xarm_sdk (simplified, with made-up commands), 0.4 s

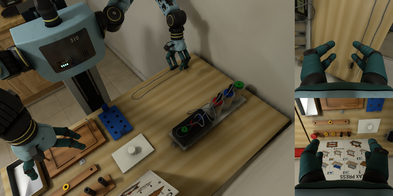R 538 -184 316, 0 0 -100, 0 100 0, 112, tips 19 -66 131, 19 66 131, -19 66 131, -19 -66 131. L 328 421 110, 34 -18 -92, -92 -25 -29, 41, tips 18 28 131, 19 -29 131, -19 -28 131, -19 28 131. Base. Camera 834 -44 776, -53 27 -81, 56 82 -9
right.set_servo_cartesian([538.3, -184.1, 315.8, -180.0, -0.1, 180.0])
right.set_gripper_position(850)
right.move_thumb(18.6, -65.8, 131.2)
right.move_index(18.6, 65.7, 131.2)
right.move_middle(-18.6, 65.7, 131.2)
right.move_ring(-18.6, -65.7, 131.2)
left.set_servo_cartesian([327.8, 421.2, 110.3, -162.7, -14.7, -79.2])
left.set_gripper_position(310)
left.move_thumb(18.2, 28.3, 131.2)
left.move_index(18.6, -28.6, 130.6)
left.move_middle(-18.6, -28.5, 131.0)
left.move_ring(-18.6, 28.1, 130.8)
base.move(0.0, 0.0, 0.0)

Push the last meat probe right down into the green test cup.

right.set_servo_cartesian([538.3, -184.1, 316.0, -180.0, 0.0, 180.0])
left.set_servo_cartesian([250.6, 461.5, 89.6, -179.4, -0.2, -87.3])
left.set_gripper_position(311)
left.move_index(18.6, -29.4, 130.8)
left.move_middle(-18.6, -28.5, 130.9)
left.move_ring(-18.6, 28.5, 130.7)
base.move(0.0, -0.1, 0.0)
